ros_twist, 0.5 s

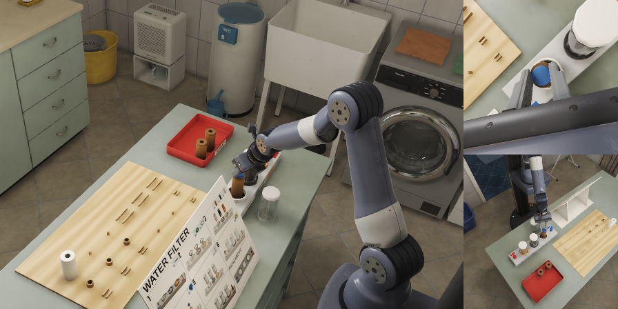R 545 -258 142, 43 -23 -87, -47 -88 0, 26. Base. Camera 155 884 1198, 27 -72 -64, -90 -43 10

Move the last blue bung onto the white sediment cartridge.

twist: {linear: {x: 0.016, y: 0.026, z: 0.151}, angular: {x: 0.00, y: 0.01, z: 0.05}}
gripper: {position: 0.000}
cmd_vel: {linear: {x: 0.000, y: 0.000}, angular: {z: 0.000}}
